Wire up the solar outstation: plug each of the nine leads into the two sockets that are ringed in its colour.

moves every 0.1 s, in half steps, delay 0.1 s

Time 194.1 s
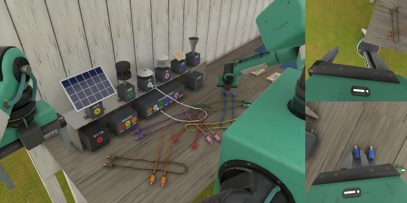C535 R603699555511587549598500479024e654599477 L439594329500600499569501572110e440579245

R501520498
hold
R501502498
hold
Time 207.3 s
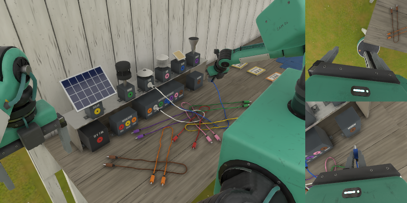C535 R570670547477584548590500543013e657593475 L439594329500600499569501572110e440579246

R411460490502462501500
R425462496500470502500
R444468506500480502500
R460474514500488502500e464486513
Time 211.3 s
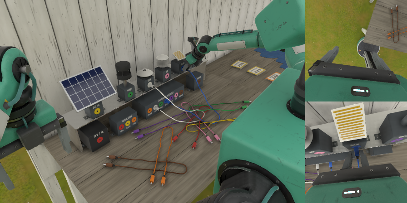C535 R542655555461582543573499568024e640589482 L439594329500600499569501572110e440579246

R454472415498484499506e498484499
R422486404498478499500e469484508
R406494398500472498500e455486511
R403498397497468497500
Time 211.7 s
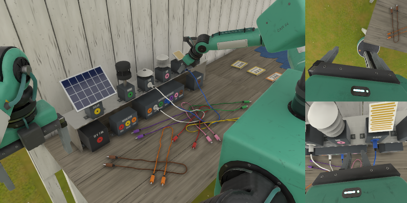C535 R528651536456582536562500578030e637586483 L439594329500600499569501572110e440579246

R405500394497468497500
R404498392498466499500e435496512
R407500394498464499500e426492511
R405502394498462499500e420492508
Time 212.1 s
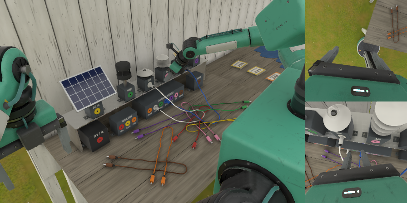C535 R507651514450584523541500591030e624584485 L439594329500600499569501572110e440579245

R405510396499462496500e413498506
R408518398499464496500e408506503
R412530399500466498500e405514499
R421552407500466498500e408530497
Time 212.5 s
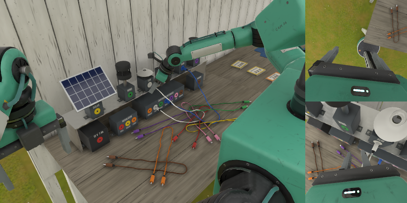C535 R487656492449585509516500599030e605585486 L438594329500600499569501572110e440579246

R430574419500468498500e414542493
R450594441498472499500e428556492
R467602459500476498500e444560490
R479594474500480500500e458560490
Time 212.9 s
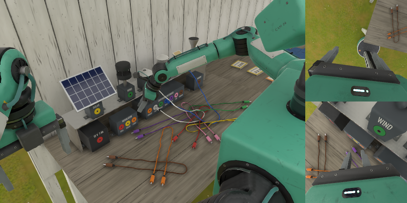C535 R475675479450587497494500600030e590595484 L438594329500600499569501572110e440579246

R485580481500484500500e462552489
R489558488500492500500
R492544494
R497522497
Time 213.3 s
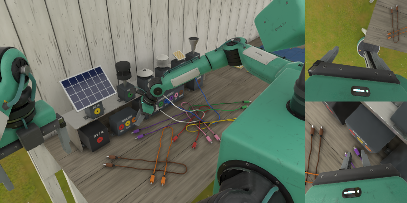C535 R471689476451587493487500599030e584604482 L438594329500600499569501572110e440579245

R500506500
R502498500
R504498499500498500500
hold
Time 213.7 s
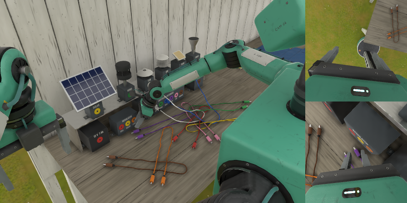C535 R471690476451587493487500599030e584605482 L439594329500600499569501572110e440579245

R502498500500500500500
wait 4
R504498501
R506498500
hold
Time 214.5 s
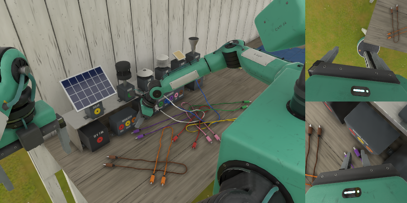C535 R471690476451587493487500599030e584605482 L438594329500600499569501572110e440579245

hold
hold
R498522500500504500500
R494544500500506500500
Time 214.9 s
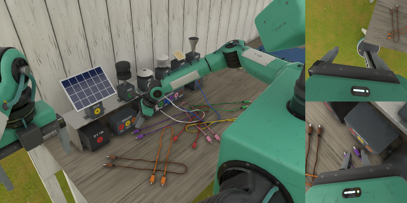C535 R471691476451587494488500599030e583605482 L439594329500600499569501572110e440579245

R496552499
R498542499e481524490
R502532500
R502520500
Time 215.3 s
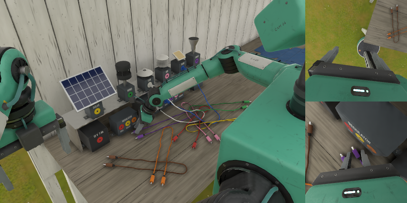C535 R470701476451587494489500599030e580610480 L438594329500600499569501572110e440579245

R504510499
R502504500500502500470
hold
R503504497500500500500
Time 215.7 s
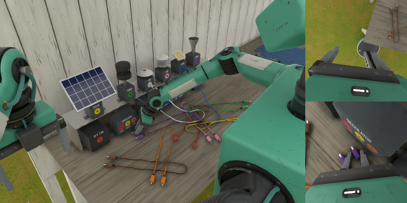C535 R470702477450587495490500600014e580611480 L439594329500600499569501572110e440579246

hold
hold
hold
R503504497
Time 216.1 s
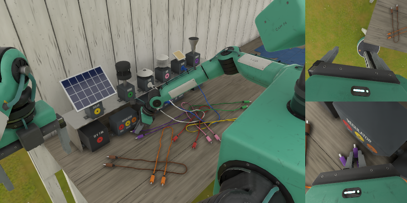C535 R470702476450586495490500599013e580611480 L439594329500600499569501572110e440579246

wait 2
R511476493
R522444488500502500500
R537414484500506500500e540440519
R555406480500510500500e552430520
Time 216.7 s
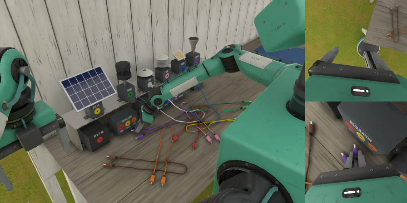C535 R472695475450587496491500600013e585604482 L438594329500600499569501572110e440579245

R571402480498514500500
R587404484498518500500
R601418507500520500500
R612434533500522500500e615464506
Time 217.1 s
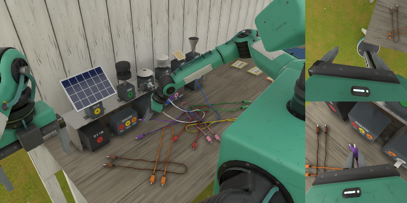C535 R488675471449586501502500600013e604592486 L439594329500600499569501572110e440579245

R618454557498522500500e621476498
R617468569498524500500e624488491
R617478579500524498500e618500484
R612482585502524500500e610502478
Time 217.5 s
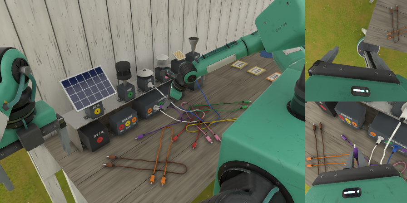C535 R512666483450586509519500598013e630588484 L439594329500600499569501572110e440579245

R611492585500526500500e605508473
R607494586500526500500e592510470
R607496588500526500500e585510468
R603496589502526500500
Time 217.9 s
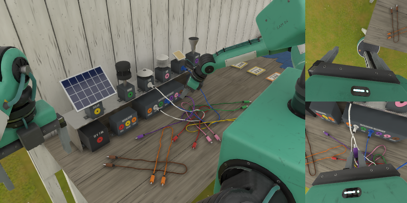C535 R535664502452586518536500593013e652590478 L439594329500600499569501572110e440579245

R604498591502526500500
R602498594500524500500
R598498595500524500500
R595496598502524500500
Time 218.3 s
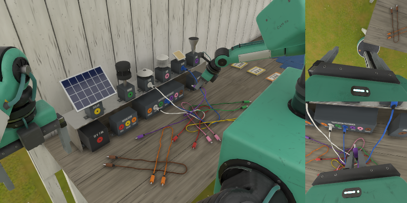C535 R557664522456586526553501585013e665593471 L439594329500600499569501572110e440579245

R592496602502522500500
R583496607500522500500
R560494613500520500500
R535492613502518500500e454488528 Le499502502
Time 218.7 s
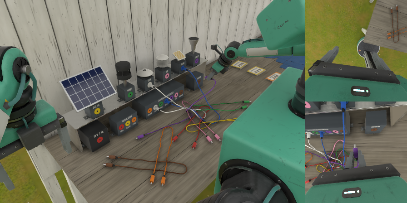C535 R575664544461586533566501575013e666594470 L439594329500600499569501572110e440579245

R503488602502514500500e437484537
R483482589502512500500e427486539
R475484562501508498500
R475482546
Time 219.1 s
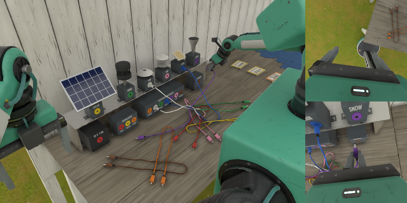C535 R576662565465586537573501568013e653591477 L439594329500600499569501572110e440579246

R480486528502502500500
R487494516
R493498506
R496498501
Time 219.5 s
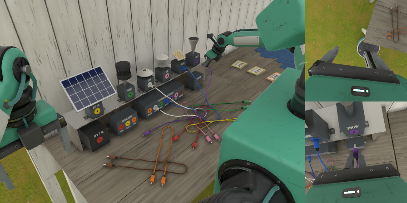C535 R572660571466586538574500567013e648591479 L439594329500600499569501572110e440579246

hold
R500496498
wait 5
R499496496
hold
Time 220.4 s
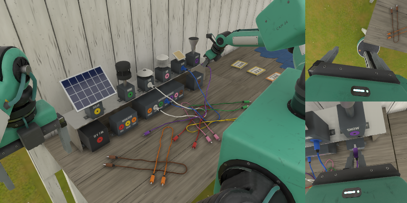C535 R571660571466586538574500567013e647591479 L439594329500600499569501572110e440579245

hold
hold
R495492514500500502500
R488486528
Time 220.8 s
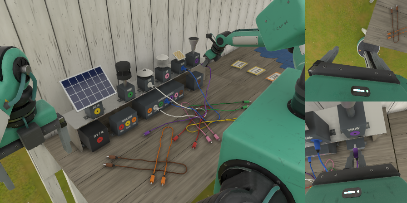C535 R571660572465586538574500567013e646591480 L439594329500600499569501572110e440579246

R482490527
R482496519
R487498514
R490496511502500501500
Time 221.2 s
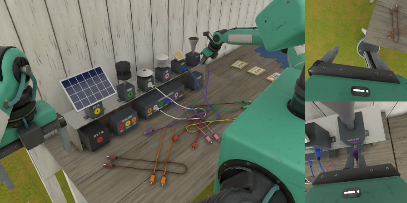C535 R567659577465586538574501567013e640592482 L439594329500600499569501572110e440579246

R489498513505500503500
R486500516505500503500
R485498514497500497500
R485496514489502490500e439492511
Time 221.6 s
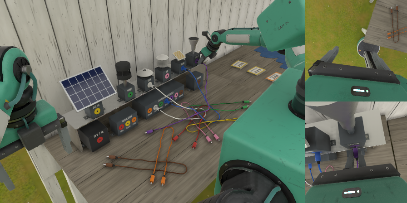C535 R566659579465586538574500568013e635593483 L439594329500600499569501572110e440579246

R483498515500502500500
R485502514516500513500
R490500511511500510500
R494498508500500500500
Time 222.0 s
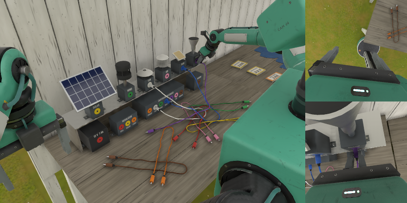C535 R565659580465585539574500567013e634592484 L439594329500600499569501572110e440579246

R497498503500500500500
R501500496508500506500
R502498493
hold
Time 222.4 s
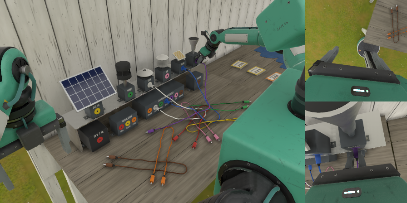C535 R565659580464584540574500567013e636592483 L438594329500600499569501572110e440579246

hold
hold
R499498494500500502511
hold
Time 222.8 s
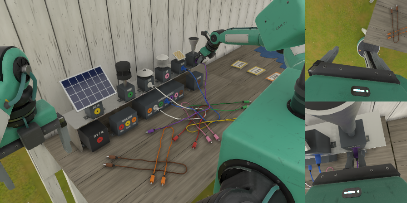C535 R565659580464584540574500567017e636592483 L439594329500600499569501572110e440579245

hold
hold
R505494495
R512478481500498500500
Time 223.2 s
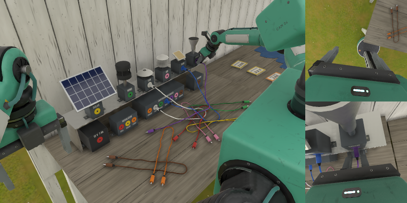C535 R565658579463584540574500567024e637592483 L439594329500600499569501572110e440579245

R514460459500496500500
R494458436500490500500
R465470418500484500483
R437486405500478500500e515490494
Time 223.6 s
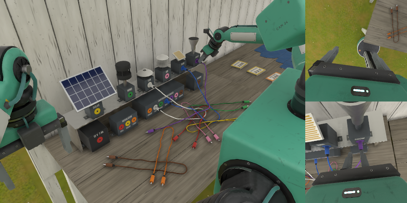C535 R563652568461584538569500572014e647589479 L439594329500600499569501572110e440579245

R422496398500472500500e500486500
R415498394498468499500
R415498394498466499500
R417498391498464499500
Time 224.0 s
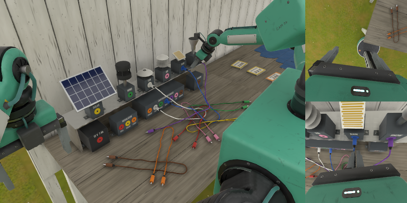C535 R546651546454585528552500585005e647588479 L439594329500600499569501572110e440579246

R418498391500464500500e473492509
R419498393500462500500
R417498393498462499500
R417502393498460499500
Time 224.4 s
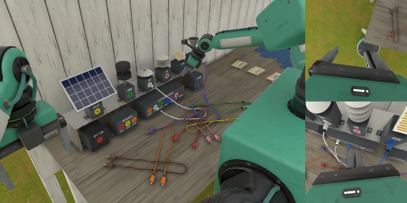C535 R528651524450585515528500596005e641587481 L439594329500600499569501572110e440579246

R417504391500460498500e442494515
R421508394500462498500e436494514
R421512394500462500500e431498513
R421524394498462500500e425508513
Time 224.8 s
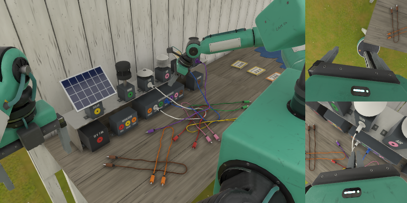C535 R510654501449586500499500600005e628586484 L439594329500600499569501572110e440579246

R427536399500464498500e418512511
R433558408500466498500e413520508
R445576423500468500500
R461590444500472500500
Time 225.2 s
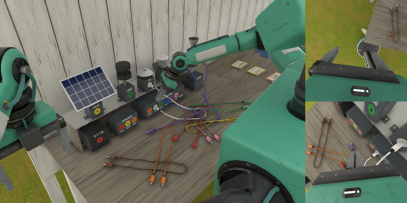C535 R496665482451586487474500597005e611590486 L438594329500600499569501572110e440579246

R476594461500476500500
R483586473500480500500e456550497
R487574481500486500500e462540495
R490556486500492500500
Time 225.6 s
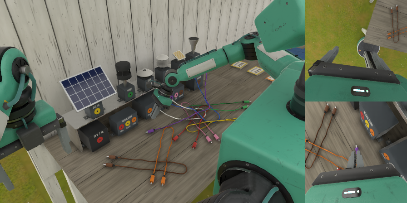C535 R491684476454587480460500592005e602600486 L439594329500600499569501572110e440579246

R494542491500496500500
R497520495
hold
hold
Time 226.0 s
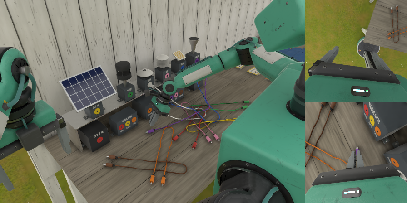C535 R489690475455587479458500591005e599604485 L439594329500600499569501572110e440579245

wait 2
R502498501
R503500503
R504500501
R504498499
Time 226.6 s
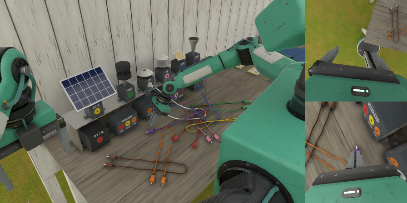C535 R489690475455587479458500591005e599604485 L438594329500600499569501572110e440579245

hold
hold
R498522500500504500519
R494544501500510500500
R496552499e476526494
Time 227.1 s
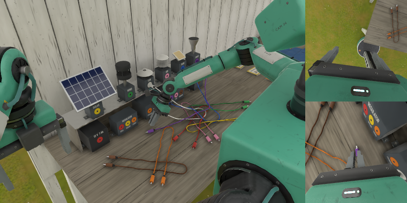C535 R489695475454587480461501592024e598606485 L439594329500600499569501572110e440579245

R498542499e482520494
R502532500
R504520499
R502508500
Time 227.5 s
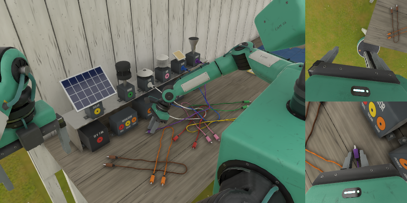C535 R488702476454587481462501593024e596610484 L438594329500600499569501572110e440579245

R502504500500500502476
R502504500500500500500
hold
R503504495
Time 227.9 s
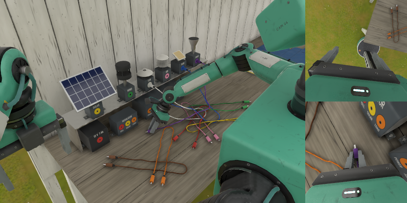C535 R488702476453586481463500593013e596610484 L439594329500600499569501572110e440579245

hold
hold
R507474494500502498500
R513442495500506498500
R524412498500514500500e532438511
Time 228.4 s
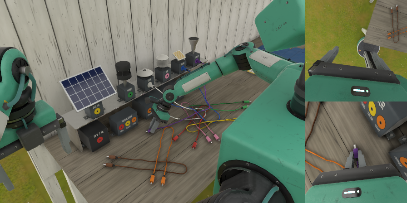C535 R489696475454587482465500593013e598606485 L438594329500600499569501572110e440579245

R539400498500526502500
R554392503500538502500
R570394507500544500500
R585406526498550500500
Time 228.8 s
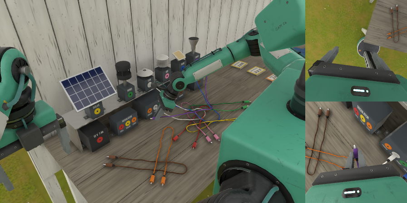C535 R500675476450586495489499599013e613590486 L439594329500600499569501572110e440579245

R596426546498556500500e607464489
R604458568500558500500e608484485
R604486585500558500500e596502482
R592522594500558502500e568518485
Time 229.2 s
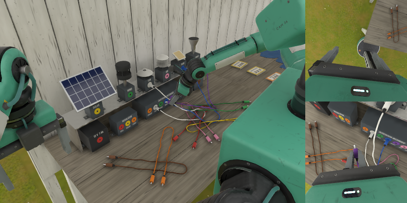C535 R521665489451586515529500596013e635586483 L439594329500600499569501572110e440579245

R574550597502556501500e541526492
R549574589502550500500e502528501
R526588576500546500500e468534510
R508584562502536500500e452534514
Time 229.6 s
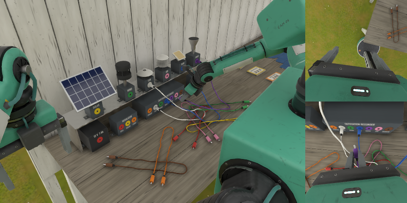C535 R532679508459586532563501578013e638593483 L439594329500600499569501572110e440579245

R499572552502528500500
R492554541500518500500
R488536534500512502500
R487516524
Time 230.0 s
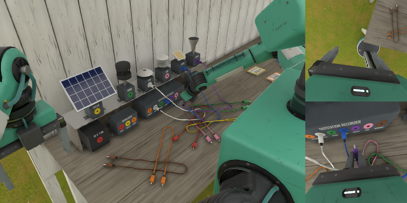C535 R530692518465585538574500568013e629598485 L439594329500600499569501572110e440579246

R489504513
R491496506
R497496503
hold
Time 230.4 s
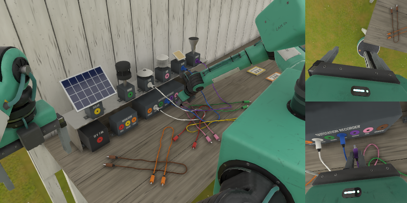C535 R528692520465585539574500567013e627599485 L439594329500600499569501572110e440579246

hold
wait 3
R500500498
hold
hold
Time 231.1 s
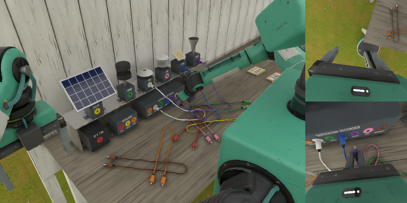C535 R528693520465585539574500567013e627599485 L439594329500600499569501572110e440579246

hold
hold
hold
hold
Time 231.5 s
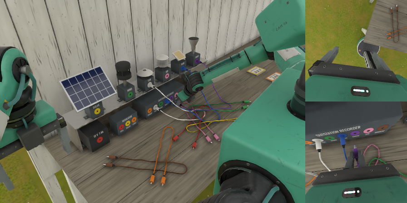C535 R528693520465585539574500567013e627599485 L439594329500600499569501572110e440579246

R494492516
R488486534
R482488534e468492504
R483494523502500500500 Le499498502
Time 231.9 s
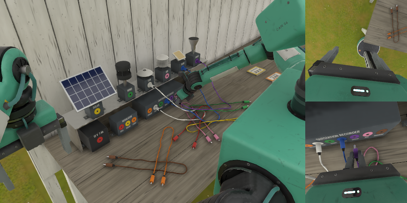C535 R526691525465585538574500567013e624598485 L439594329500600499569501572110e440578245

R487498514e478500503
R490502511e480502503 Le497508505
R487494516503500503500e484500502
R487498516505500503500e480504501 Le500490500
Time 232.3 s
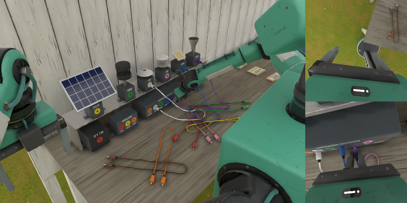C535 R523691528465585539574500567013e620598486 L438594329500600499569501572110e440579246

R487498516497500497500e469498502
R487496516489500490500 Le500490500
R487500516500500500500e480498501
R489502513514500513500
